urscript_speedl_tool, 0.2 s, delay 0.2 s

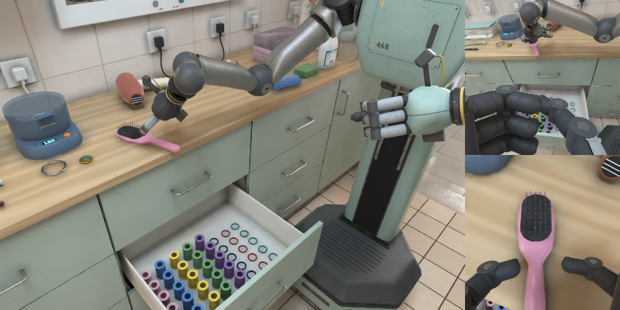R -232 493 848, -56 75 35, 41 -12 91, 42, tips 0 -32 130, 23 99 132, 0 27 130, -23 99 133. L 243 298 547, -73 42 54, 65 19 73, 0, tips 0 0 145, 23 -11 108, 0 -11 108, -23 -11 108. Camera 1040, 1 58 82, 100 -1 0

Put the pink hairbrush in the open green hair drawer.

speedl(in_tool([-0.017, -0.005, 0.015, 0.00, 0.00, 0.00]), a=5) # right
rq_move(170) # right
set_thumb([0.000, 0.000, 0.000]) # right
set_index([0.000, 0.000, 0.000]) # right
set_middle([0.000, 0.000, 0.000]) # right
set_ring([0.000, 0.000, 0.000]) # right
speedl(in_tool([0.000, 0.000, 0.000, 0.00, 0.00, 0.00]), a=5) # left
rq_move(255) # left
set_thumb([0.000, 0.000, 0.000]) # left
set_index([0.000, 0.000, 0.000]) # left
set_middle([0.000, 0.000, 0.000]) # left
set_ring([0.000, 0.000, 0.000]) # left
